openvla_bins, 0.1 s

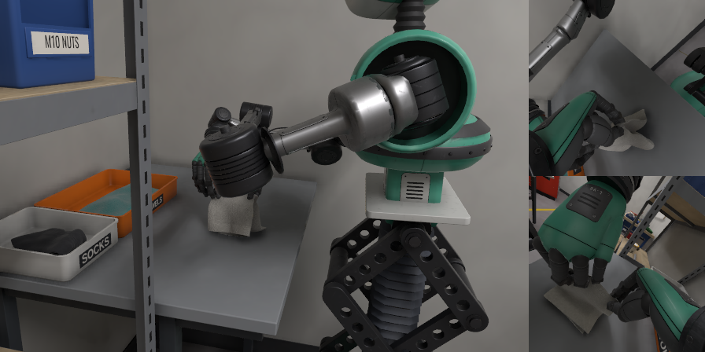R -125 44 1113, 4 100 6, -20 7 -98, 1, tips 19 36 125, 22 54 127, 6 50 127, -13 47 121, -27 49 109. L -29 46 1088, -23 97 11, -20 6 -98, 2, tips 12 -36 124, 22 -53 126, 9 -53 128, -13 -51 123, -28 -49 109. Base. Camera 470, 5 -96 -29

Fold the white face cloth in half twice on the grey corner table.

129 133 133 134 129 127 0 128 128 128 128 128 128 128 128 128 128 128 128 128 128 128 128 133 133 134 129 127 0 128 128 128 128 128 128 128 128 128 128 128 128 128 128 128 128 128 128
